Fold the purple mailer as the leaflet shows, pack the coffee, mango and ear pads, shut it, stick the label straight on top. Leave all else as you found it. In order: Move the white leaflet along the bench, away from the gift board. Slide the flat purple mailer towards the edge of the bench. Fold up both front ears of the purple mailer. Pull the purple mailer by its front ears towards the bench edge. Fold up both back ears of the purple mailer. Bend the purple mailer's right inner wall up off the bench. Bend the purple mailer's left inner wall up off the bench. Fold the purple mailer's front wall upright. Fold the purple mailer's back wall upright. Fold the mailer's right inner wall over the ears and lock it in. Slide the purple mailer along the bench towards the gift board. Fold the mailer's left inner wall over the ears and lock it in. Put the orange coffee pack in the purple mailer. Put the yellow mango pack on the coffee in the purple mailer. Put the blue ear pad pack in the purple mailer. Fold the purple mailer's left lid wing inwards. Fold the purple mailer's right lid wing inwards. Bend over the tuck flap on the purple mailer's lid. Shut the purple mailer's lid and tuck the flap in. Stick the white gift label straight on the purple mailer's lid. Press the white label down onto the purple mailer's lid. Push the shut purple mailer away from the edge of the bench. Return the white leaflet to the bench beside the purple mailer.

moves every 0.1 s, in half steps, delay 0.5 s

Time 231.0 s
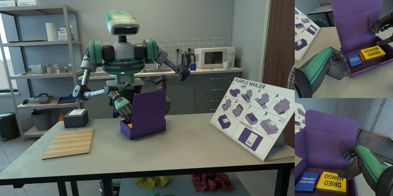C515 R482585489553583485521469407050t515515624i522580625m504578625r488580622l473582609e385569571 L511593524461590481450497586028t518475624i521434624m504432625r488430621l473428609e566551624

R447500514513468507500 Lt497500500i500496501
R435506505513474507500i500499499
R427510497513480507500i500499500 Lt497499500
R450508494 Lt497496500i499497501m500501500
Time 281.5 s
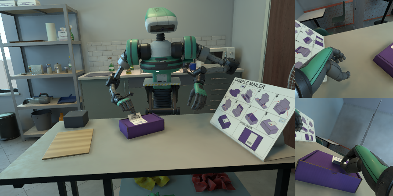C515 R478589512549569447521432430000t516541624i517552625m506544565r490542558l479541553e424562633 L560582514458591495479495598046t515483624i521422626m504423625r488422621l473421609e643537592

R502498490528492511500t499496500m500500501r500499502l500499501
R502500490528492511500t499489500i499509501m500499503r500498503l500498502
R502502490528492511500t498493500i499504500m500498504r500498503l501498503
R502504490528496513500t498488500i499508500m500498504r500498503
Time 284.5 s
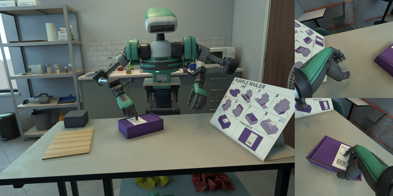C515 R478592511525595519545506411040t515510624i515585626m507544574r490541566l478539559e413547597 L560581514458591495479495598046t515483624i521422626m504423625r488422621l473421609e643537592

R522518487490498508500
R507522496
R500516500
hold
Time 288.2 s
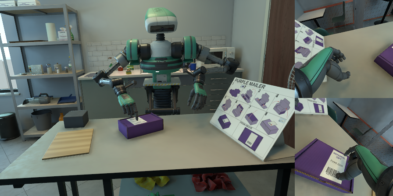C515 R480589501519598495545487412048t516504625i515590625m507544574r490541566l478539559e414549597 L560582514458591496479495598046t515483624i521422626m504423625r488422621l473421609e643537592

hold
Rt501500500
R498514500500500500500
R498510501t501499500i500501500
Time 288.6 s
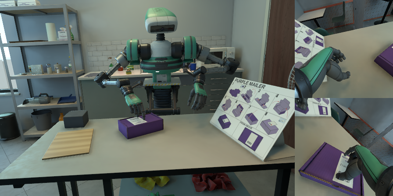C515 R488591505519598494545486412048t514504625i515590625m507544574r490541566l478539559e417552597 L560582514458591495479495598046t515483624i521422626m504423625r488422621l473421609e643537592

R496490507496494501500
R495472511493486502500t501497500i500503500
R490468518489476504500t500497500i500502500
R486480525488468507500i500502500
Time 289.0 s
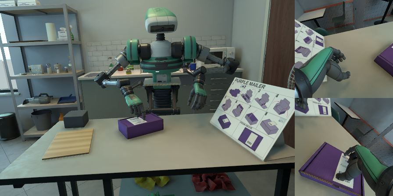C515 R488591505518598495545487412048t515504624i515590625m507544574r490541566l478539559e417552597 L560582514458591495479495598046t515483624i521422626m504423625r488422621l473421609e643537592

R485488529486466507500t499498500i500502500
R483490527486466507500t500498500i500503500
R483490527488466507500t500497500i500503500
R485490527488466505500
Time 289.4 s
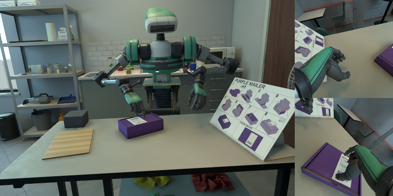C515 R487588507517598493552485416051t516502624i515592625m507544574r490541566l478539559e415550597 L560582514458591496479495598046t515483624i521422626m504423625r488422621l473421609e643537592

R485494527488466505500t500498500i500502500
R488498526486464507500
R488504524486464507500t500499500
R489508522488466507500 L502496499t500501500m500499500l499499500
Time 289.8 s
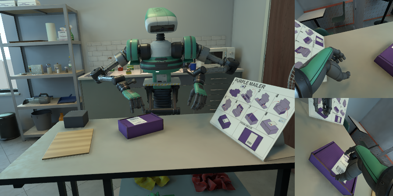C515 R483585513513598487572481433055t515499624i515595625m507544574r490541566l478539559e409544601 L560581514458591495479495598046t515483624i521422626m504423625r488422621l473421609e643537592

R489510520488466507500 L513476491504492501500
R491510520488466507500 L523456483508486502500r500499500l500499500
R489510520486466507500 L528446478508484502500
R489510520486466507500 L530446478508482502500i500499500m500499500
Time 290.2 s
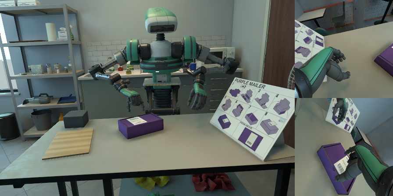C515 R481584518513597480588480456059t515497624i515597625m507544574r490541566l478539559e405538605 L560582514458591495479495598046t515483624i521422626m504423625r488422621l473421609e643537592

R489510520487466509500 L530446478508482502500
R489512520487464509500 L528446476508482502500t500501500r500499500l500499500
R492518515486464507500 L528446476510484502500
R496526509486466507500 L528446478510484502500i500499500
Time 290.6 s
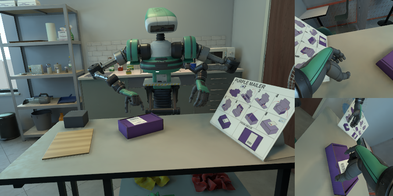C515 R478586522513596474597482481059t515496624i515597625m507544574r490541566l478539559e404536607 L563575511457590496472491596047t515484624i521422626m504422625r488422621l473419609e644535591

R496532507488466507500e507512489 L528446478508482502500
R497536503488466507500 L530448478508482502500
R501536494488466507500 L537452476510482502500
R505534487488468507500 L541458475510482502500
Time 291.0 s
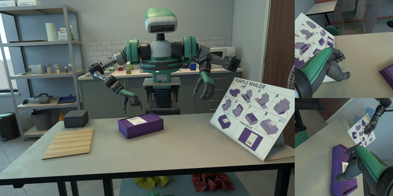C515 R476589526515593467599487509059t515496624i515597625m507544574r490541566l478539559e403536608 L569564506456590495459485590048t515485624i521422626m504421625r488421621l473419609e644532588

R511524480490478506500 L545464474510480502500
R514512477495490503500 L548466472510480502500
R517502473498500501500 L550466473510480500500
R519500472500506500500 L549466475510478500500
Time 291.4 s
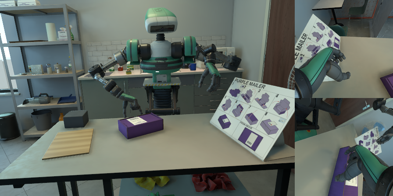C515 R476596527519591462594495535059t515496624i515597625m507544574r490541566l478539559e405539606 L576552502455589495449478583049t515485624i521421626m504421625r488421621l473418609e642531583

R522500468500508500500 L547466474510478502500
R523500464500510500500 L548468472510480502500
R526500461500510500500 L550468473510480502500
R529500457500512500500 L550468473510480502500
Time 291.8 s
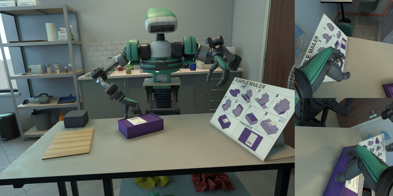C515 R478600523521589460588500547059t515496624i515597625m507544574r490541566l478539559e410544601 L586544496454589495437471573049t515485624i521421626m504421625r488421621l473418609e641529579

R530500454500512500500 L550466473508478502500e491472477
R529498449498514500500 L547466474508478500500e496460481
R529498447498514500500t498500500 L549470475510478500500e494460480
R529502447500514500500 L553478478512478503500e494464482
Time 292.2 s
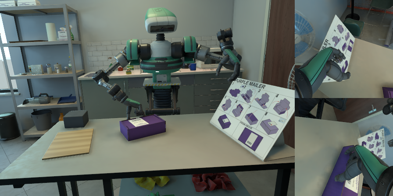C515 R483601516519589459591500542060t516496624i515597625m507544574r490541566l478539559e414548596 L596537490453588495428465559049t515485624i521421626m504421625r488421621l473418609e638527574

R528500443500514502500 L556490482512476503500e495472486
R526498442498514501500 L559502485512474503500e494482490
R524498444498514500500t499500500 L559508487512472503500
R522498444498514500500 L560506490512472503500
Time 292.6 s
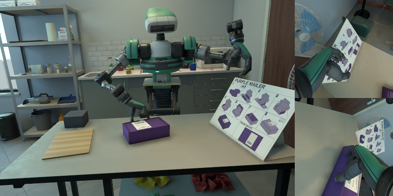C515 R489601505515589457594500533060t516496624i515597625m507544574r490541566l478539559e420551589 L607530485453588494420460544049t515485624i521421626m504421625r488421621l473418609e636521568

R519500447500514500500 L558508489512472503500
R517498446500512500500 L559508487514472501500
R516500452498510500500 L558510489514474501500
R512500458498510500500 L558514491512474503500
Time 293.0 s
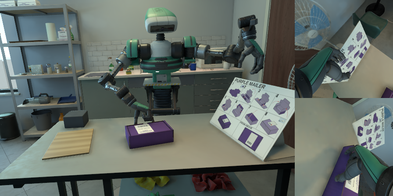C515 R495601493510589456597500523060t515496625i515597625m507544574r490541566l478539559e428552580 L619528481451587493415454525049t515485624i521421626m504421625r488421621l473418609e635515565

R509500463500510500500 L554524497510474502500
R508498465500508502500 L547532501510478500500
R507500479498506501500t499501500 L529524501506488499500
R502498492498502500500 L511508498
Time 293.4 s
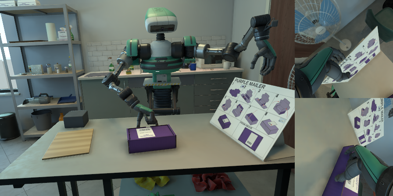C515 R499600481506589456599500514060t515496625i515597625m507544574r490541566l478539559e437551573 L632530478451587492413451502049t515485624i521421626m504421625r488421621l473418609e632512561

R500500500 L500498500
hold
L500498502500498500500
L500500500
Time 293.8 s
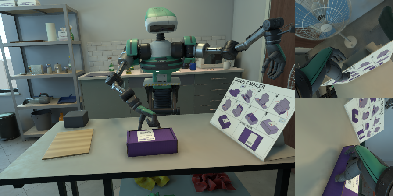C515 R501600474503589455600501507060t515496625i515597625m507544574r490541566l478539559e443550567 L643536478451586490415450483049t515485624i521421626m504421625r488421621l473418609e628509557

L500500500500500500500
R497496505t500497500i500503500 L498502500t500498500i500503500m500502500r500502500l500503500
R484484531502502500500t500490498i500508498 L492512498t501495500m500501500
R468472556502504499500t500491498 L484524498t500498500m500502500
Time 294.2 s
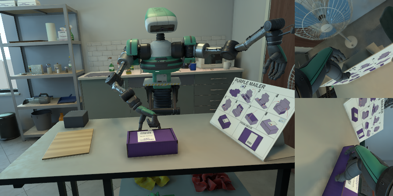C515 R501601473503589455600500507059t515497625i515597625m507544574r490541566l478539559e444550567 L644536478451587490415450483049t515485624i521421626m504421625r488421621l473418609e628509557

R447464557503508495500t500495499 L478532499t500497500i500503500r500504500l500503500
R429462547506512493500e427490548 L480532497t501488498i500508499m500504499r500506500l500506500
R418464540508514492500 L481532495t500496500i500505500m500504500r500504500
R417464538508516492500 L481532495t500497500i500505500m500504500r500504500l500505500
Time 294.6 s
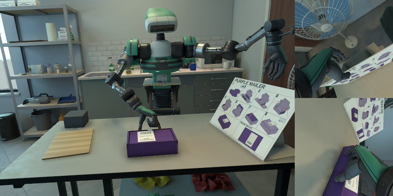C515 R501600474503589455600500507062t515494624i515600625m507544574r490541566l478539559e443550567 L643537478451587490415450482047t515484624i521422626m504422625r488422621l473420609e628509557

R419464538508516494500 L482530498t500499501m500504501r500504500l500504500
R418464540508514494500 L482530498i500505500m500504500r500504500l500505500
R418464540508514494500 L484530498t500497500i500505500m500505500r500504500l500505500
R417464538508514492500 L484524498t500496500i500505500m500505500r500504500l500505500
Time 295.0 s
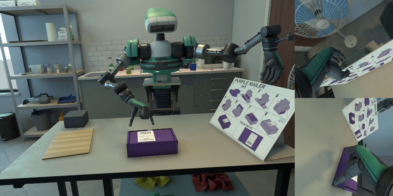C515 R488593486503590457600497500072t515487623i515605623m507544574r490541566l478539559e429550577 L639543477451587490415450482034t515476623i521429625m504425625r488427621l473425609e628513558

R416470533508516492500 L492514498i500505500m500505500r500504500l500504500
R413474531508516492500 L498504500t500496500i500505500m500505500r500504500l500504500
R412476532510516492500 Lt499496500i500505500m500505500r500504500l500504500
R412476532510518492500 Lt499496500i500505500m500505500r500504500l499504500
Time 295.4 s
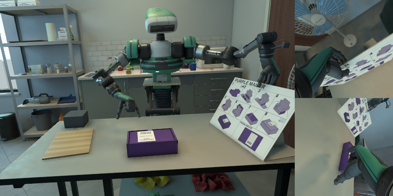C515 R470585494503592462599491488072t515488623i515605623m507544574r490541566l478539559e416545589 L635550476451587490415450482027t515474624i521433625m504430625r488432621l473431609e628517559

R413476531508518492500e471448544 Lt500496500i500506500m500505500r500504500l499504500
R413476531508518492500 Lt500496500i500506500m500505500r500504500l500504500
R411476530508518492500 L500500500t500496500i500506500m500505500r500504500l500505500
R412478532510518492500 Lt500496500m500505500r500504500l500505500
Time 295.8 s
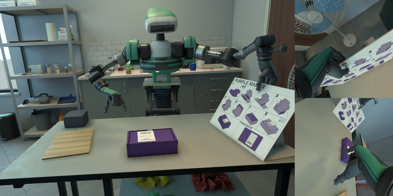C515 R452579502505594467596486476072t515488623i515605623m507544574r490541566l478539559e406538600 L634553476451587490415450482016t516470624i521440626m504437625r488437621l473437609e628519559

R412476532510516492500 Lt500495500m500505500r500504500l500504500
R417478529508516492500 Lt501490497i500508497m500502499r500508500l500506500
R449486517505510495500 Lt503477490i499515494m501504497r500508500
Lt505466481i498521489m501508494
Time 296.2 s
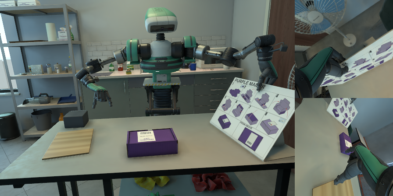C515 R432574509507596472591482462072t515488623i515605623m507544574r490541566l478539559e400527610 L634553476451587490415450482005t515465624i521447626m504443625r488442621l472442609e628519559

R500498500 Lt505466481i497521489r501506497l501502499
Lt504465481i497522489m500508496r501507496l501502499
Lm500507497
hold
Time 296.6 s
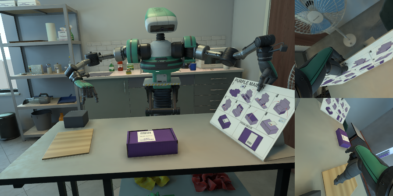C515 R414569515510597477584480450072t515488623i515605623m507544574r490541566l478539559e397515617 L634553476451587490415450482000t515462625i521449626m504447625r487448622l472448609e628519559

hold
hold
R502500500
L498498501
hold
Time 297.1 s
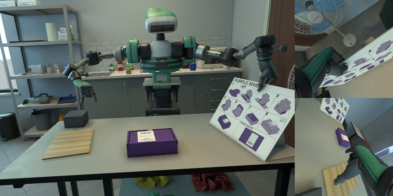C515 R414569515510597478584480450072t515488623i515605623m507544574r490541566l478539559e396513617 L634553476451587490415450483000t515461624i521449626m504449624r487450622l472450609e628519559

hold
hold
hold
L500498500
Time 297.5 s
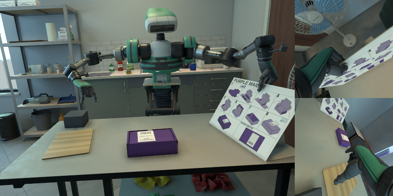C515 R414569516510597478584480450072t515488623i515605623m507544574r490541566l478539559e396513617 L634553476451587490415450483000t515461624i521449626m504449624r487450622l472450609e628519559

hold
Li497523488m500506497r502507496l502501500
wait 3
R500500500
Lm501505498l500501499
hold
hold
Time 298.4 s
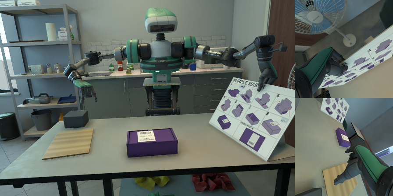C515 R414569516510597478584480450072t515488623i515605623m507544574r490541566l478539559e396513617 L634553476451587490415450483000t515461624i522449626m503449624r487450621l473450609e628519559

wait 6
Lr502507496l499500500
hold
hold
hold
hold
Li497523488m501504498r501506497l501501500
hold
hold
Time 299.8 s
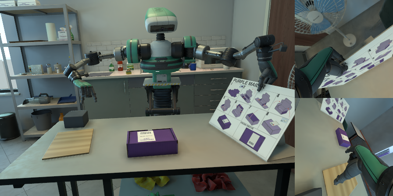C515 R414569515510597478584480450072t515488623i515605623m507544574r490541566l478539559e396513617 L634553476451587490415450483000t515461624i521449626m504449624r488450621l472450609e628519559

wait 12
Lm500504499l501502499
hold
hold
hold
L500482500
L500466502500502500500
L492464506500512500500
L487470511500520500500
L480480514500528502500e513494507
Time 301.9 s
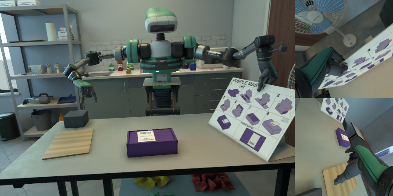C515 R414569515510597478584480450072t515488623i515605623m507544574r490541566l478539559e396513617 L634553476451587490415450483000t515461624i521449626m505449625r488450621l472451609e628519559

L476486515500532502500e514496510
L476492515500534500500e512502511
L473496516500536500500e512504511
L473500516501534502500
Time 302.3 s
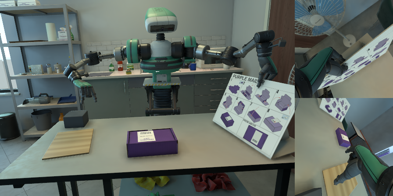C515 R414569515510597478584480450072t515488623i515605623m507544574r490541566l478539559e396513617 L632547477451587493414450488000t515461624i521449626m505449625r488451621l473452608e628517559

L473498518501534502500
L470496522500534502500
L467498527500534500500
L464498529500534500500
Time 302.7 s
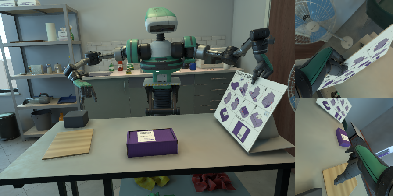C515 R414569515510597478584480450072t515488623i515605623m507544574r490541566l478539559e396513617 L627545480451587504414451508000t515461624i521449626m505449625r488451621l473452608e631517561

L466496529500534500500e516496518
L466496529501534502500e516490518
L464498530501534502500e514492518
L464498530500534502500
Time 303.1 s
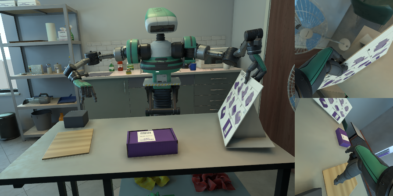C515 R414569515510597478584480450072t515488623i515605623m507544574r490541566l478539559e396513617 L621545485453587517419450530000t515461624i521449626m505449625r488451621l473452608e633519564

L464498530500534500500
L459498527502534500500
L455496524502534500500
L453496524501534502500
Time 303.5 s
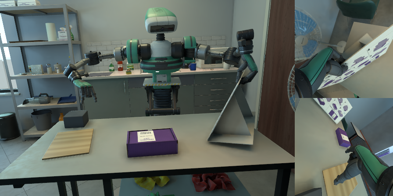C515 R414569515510597478584480450072t515488623i515605623m507544574r490541566l478539559e396513617 L614545491459587529429450550000t515461624i521449626m505449625r488451621l473452608e636518568

L453498524500534502500
L451498523500534500500
L451498523500534500500
L451496523502534500500
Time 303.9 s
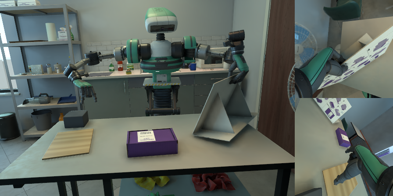C515 R414569516510597478584480450072t515488623i515605623m507544574r490541566l478539559e396513617 L605545498468587538444450566000t515461624i521449626m505449625r488451621l473452608e638519570

L449496525502532500500e496492491
L438496518500528500500e492486484
L427498511500524502500e478494472
L418498507501522502500e470492464
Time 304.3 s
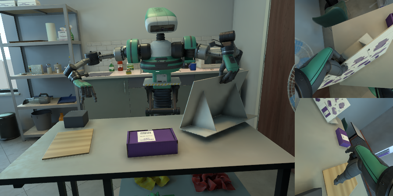C515 R414569515510597478584480450072t515488623i515605623m507544574r490541566l478539559e396513617 L595545503479587545463450579000t515461624i521449626m505449625r488451621l473452608e638520570

L414498506500522500500e464492461
L412496506500520500500e459492457
L413496504500518500500e458488459
L416498500500514500500e453488458
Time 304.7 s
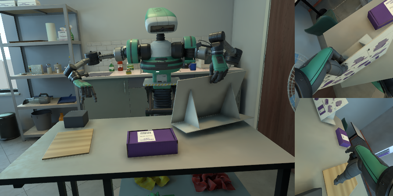C515 R414569515510597478584480450072t515488623i515605623m507544574r490541566l478539559e396513617 L583545508490587548482450585000t515461624i521449626m505449625r488451621l473452608e636519568

L417498497500510500500e446490458
L416498492e444482460
L416496488500502502500e441478463
L416498488e436486466
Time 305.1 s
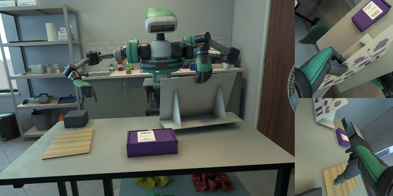C515 R414569515510597478584480449072t515488623i515605623m507544574r490541566l478539559e396513617 L565545509497587550496450587000t515461624i521449626m505449625r488451621l473452608e629517559

L416498488500500500500
L416498488
L416496488
L420498489
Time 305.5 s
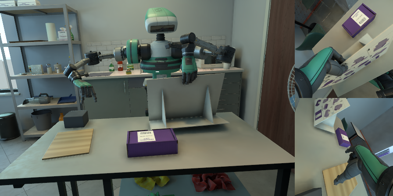C515 R414569515510597478584480450072t515488623i515605623m507544574r490541566l478539559e396513617 L547545507501587550501450587000t515461624i521449626m505449625r488451621l473452608e617514550

L424500490i498524488r500504498l500499501
L432504490
L440506492500502502500e445480491
L444508493e452472495
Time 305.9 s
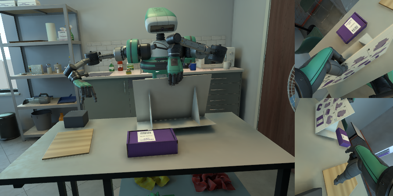C515 R414569515510597478584480450072t515488623i515605623m507544574r490541566l478539559e396513617 L528545505501586550502450586000t515461624i521449626m505449625r488451621l473452608e602512543

L445506491e447480498
L445506491
L448506494
L468502496
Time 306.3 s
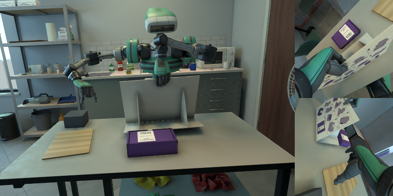C515 R414569515510597478584480449072t515488623i515605623m507544574r490541566l478539559e396513617 L512546502501586550502450586000t515461624i521449626m505449625r488451621l473451609e587511540

L490500500
hold
hold
hold
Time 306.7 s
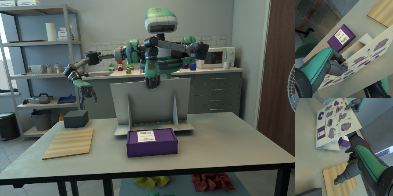C515 R414569515510597478584480450072t515488623i515605623m507544574r490541566l478539559e396513617 L500548500501586550503450586000t515461624i521449626m505449625r488451621l473451609e576507539

L500498500500500498500
hold
hold
hold
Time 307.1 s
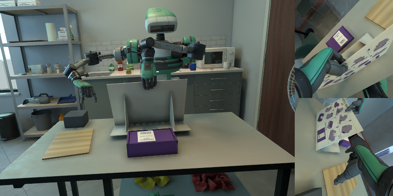C515 R414569515510597478584480450072t515488623i515605623m507544574r490541566l478539559e396513617 L498548500500587550503450587000t515461624i521449626m505449625r488451621l473451609e571507540

hold
hold
hold
hold
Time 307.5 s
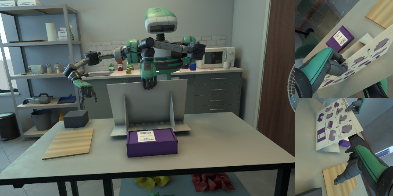C515 R414569515510597478584480450072t515488623i515605623m507544574r490541566l478539559e396513617 L498548500501587550503450587000t515461624i521449626m505449625r488451621l473451609e571507540

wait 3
L496498518500502500500
L493498531500506500500
L492504523
L497508505
L498512489
L501512480
L501512478
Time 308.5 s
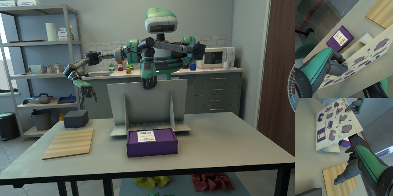C515 R414569515510597478584480450072t515488623i515605623m507544574r490541566l478539559e396513617 L497548501501587550503450587000t515461624i521449626m505449625r488451621l473451609e571507540

L501512480
L499508485
L500504492t503473488i498518492m500503498r501504498l500501500
L501502496t501491497i499506498m500501500r500501499
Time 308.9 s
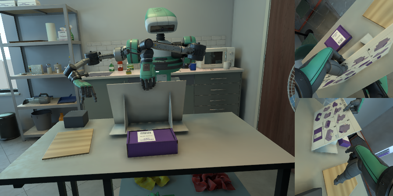C515 R414569516510597478584480450072t515488623i515605623m507544574r490541566l478539559e396513617 L496550503502587550505450587000t515461624i521449626m505449625r488451621l473451609e571508540

Lt500501500i500499500m500499500r500499500l500499500
Lm500498500r500498500l500498500
Lt500501499i500498500m500498500r500498500l500497500
Lt500501499i500493501m500497500r500497500l500497500
